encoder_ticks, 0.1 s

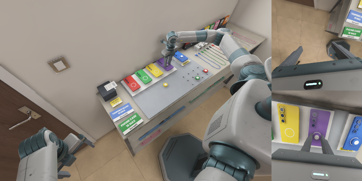R joints 72 64 -75 102 -98 91 -123, 573 -433 59, 0 0 -100, -34 -94 0, 36. L joints -29 126 22 101 119 -74 22, 541 481 253, 0 0 -100, 0 -100 0, 128. Torso joints 722. Base. Camera 270 375 866, 38 -43 -82, -81 -58 -6
2871,2772,1196,3204,935,3081,647,36,1717,3478,2302,3193,3403,1204,2304,128,722,0,0,2048

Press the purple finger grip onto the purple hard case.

2870,2774,1199,3203,939,3079,644,48,1717,3477,2302,3194,3402,1205,2304,128,722,0,0,2048
